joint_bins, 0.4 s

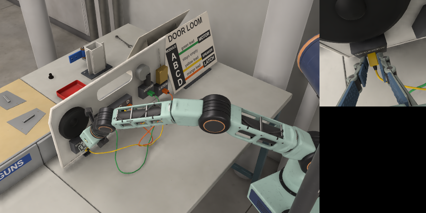R joints -62 60 -14 51 -10 42 41, 543 616 119, 51 22 -83, 39 -92 0, 25. Torso joints 396. Base. Camera -403 759 1113, 68 -33 -65, -44 -90 0

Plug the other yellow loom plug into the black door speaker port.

124 121 125 139 126 123 132 63 128 128 128 128
